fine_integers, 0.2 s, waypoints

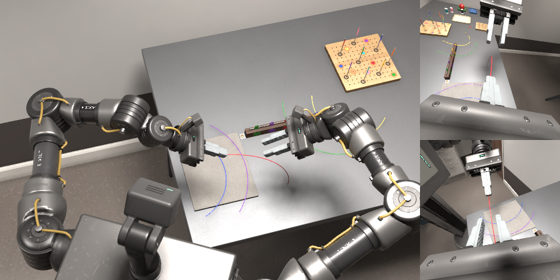R 512 -177 1049, -29 78 -55, 94 34 0, 26. L 475 -61 1025, 23 -81 -53, -96 -27 1, 0. Base. Camera -308 -214 2483, 48 12 -87, 26 -96 2
51222,-17729,104857,-12844,-18353,-6914,2600,47534,-6118,102508,18619,-14040,10224,0,0,0,0

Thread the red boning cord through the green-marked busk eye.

50306,-15365,103707,-12759,-18257,-6984,2600,47736,-8249,102481,19198,-13568,10632,0,-3,-1,3
